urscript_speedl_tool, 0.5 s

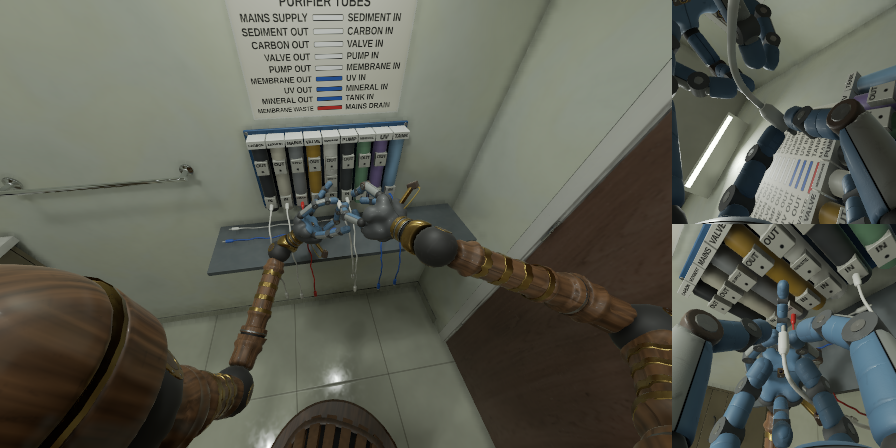R 59 425 526, -50 27 82, 6 96 -27, 40, tips 0 -30 178, 30 0 179, 0 30 179, -30 0 179. L 1 465 573, 74 -64 19, 63 77 15, 7, tips 0 14 177, 120 0 176, 0 -13 177, -116 0 177. Base. Head 15 44. Camera 1586, 0 70 72, 100 0 0

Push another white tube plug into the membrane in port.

speedl(in_tool([0.000, 0.000, 0.000, 0.00, 0.00, 0.00]), a=5) # right
rq_move(204) # right
set_thumb([0.000, 0.000, 0.000]) # right
set_index([0.000, 0.000, 0.000]) # right
set_middle([0.000, 0.000, 0.000]) # right
set_ring([0.000, 0.000, 0.000]) # right
speedl(in_tool([0.000, 0.000, 0.000, 0.00, 0.00, 0.00]), a=5) # left
rq_move(255) # left
set_thumb([0.000, 0.000, 0.000]) # left
set_index([0.000, 0.000, 0.000]) # left
set_middle([0.000, 0.000, 0.000]) # left
set_ring([0.000, 0.000, 0.000]) # left
set_base([0.000, 0.000, 0.000])
set_head([0.00, 0.00])
